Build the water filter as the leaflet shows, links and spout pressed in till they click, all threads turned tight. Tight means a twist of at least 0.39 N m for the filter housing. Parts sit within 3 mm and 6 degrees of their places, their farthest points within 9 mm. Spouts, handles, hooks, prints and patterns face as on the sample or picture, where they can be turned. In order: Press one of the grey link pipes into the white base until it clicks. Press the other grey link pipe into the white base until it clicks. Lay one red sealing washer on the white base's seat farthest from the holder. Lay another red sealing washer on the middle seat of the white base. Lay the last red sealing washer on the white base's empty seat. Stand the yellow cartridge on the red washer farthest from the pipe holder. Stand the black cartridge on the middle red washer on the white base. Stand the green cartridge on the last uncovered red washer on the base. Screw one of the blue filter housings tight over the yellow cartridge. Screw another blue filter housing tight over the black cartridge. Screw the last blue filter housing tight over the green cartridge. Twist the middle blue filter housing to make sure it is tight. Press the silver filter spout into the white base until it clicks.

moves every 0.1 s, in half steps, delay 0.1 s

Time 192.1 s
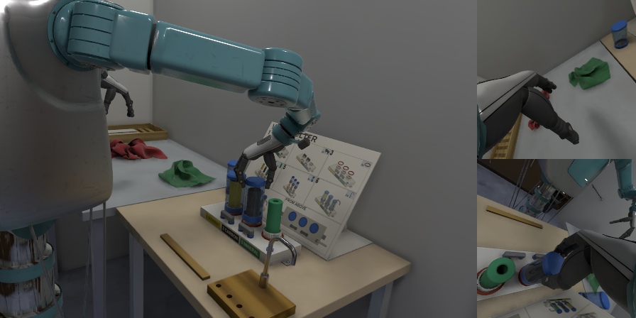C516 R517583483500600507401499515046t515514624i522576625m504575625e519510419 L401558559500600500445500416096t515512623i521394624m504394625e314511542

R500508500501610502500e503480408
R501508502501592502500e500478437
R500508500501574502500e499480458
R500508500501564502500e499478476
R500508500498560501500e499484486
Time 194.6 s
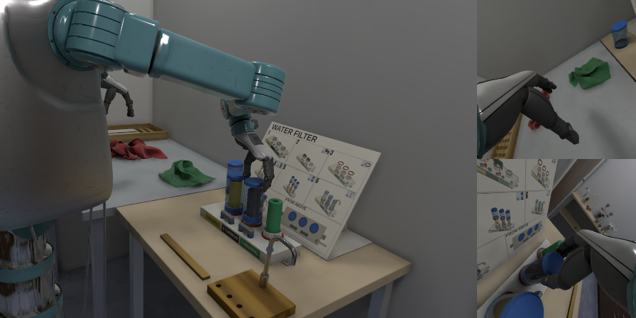C516 R518584483496600495564499423046t516514624i520576625m504575625e512517436 L401558559500600500445500416096t515512623i521394624m504394625e314511542

hold
R502504499500500500500t503532492i500479495m501490497
R503502500500498500500t501511499i500493499m500496499e503490500
R501502502500488500500t500499500i500501500m500501500e504484502
R501502502502472499500t500499500i500501500
R501502502503436498500t500499500i500502500m500502500e517480469
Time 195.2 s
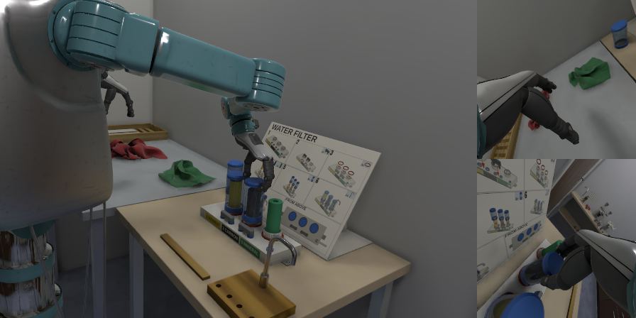C516 R518584483496600495566499425049t516512624i520577625m504575625e513515437 L401558559500600500445500416096t515512623i521394624m504394625e314511542

R501502502506402498500t500499500i500502500m500502500
R498500501507386500500t499495500i500505500m500506500
R497498500507382500500t499494499i500507500m500508500
R497498500506382501500t499497500i501505500
R497500500504382502500t499501500e513474395
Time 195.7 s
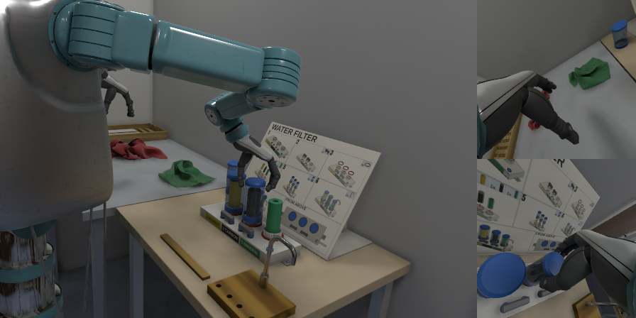C516 R518584483500600498600500500060t516507624i520582625m504582625e519510421 L401558560500600500445500416096t515512623i521394624m504394625e314511542

R498500501504382502500
R498498501503384500500t500502500
R500498500501400502500
R502498499501416502500t500501500e497474467
R502500499501424502500
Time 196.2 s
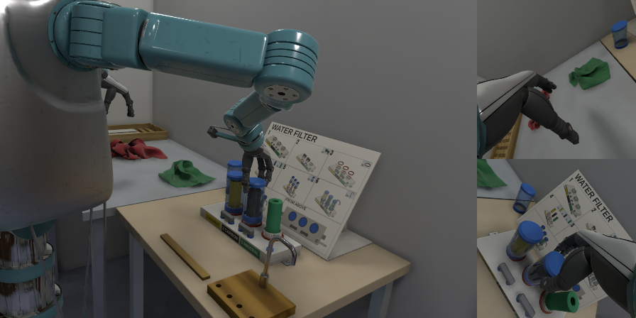C516 R517584483500600499550501586062t515508624i521585625m504585625e520504398 L401558559500600500445500416096t515512623i521394624m504394625e314511542

R500498500501436502500
R501498502502448499500
R501498502502454499500
R503500500500456500500e501500512
R501500502500456500500e500522500
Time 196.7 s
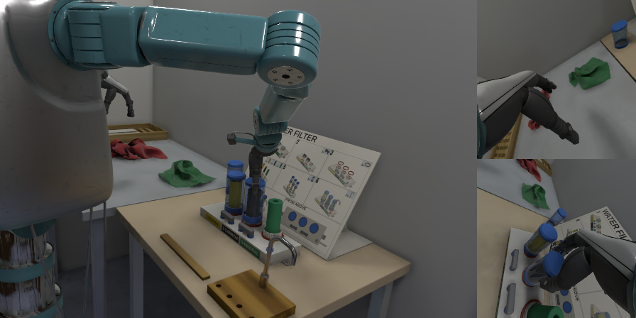C516 R517584483500600500497500600062t515508624i521585625m504585625e520498398 L401558560500600500445500416096t515512623i521394624m504394625e314511541

R499502498500446500500
R499502498500434500500e498544511
R497498500500428500500
R496500498500418500500
R500500500500400500500
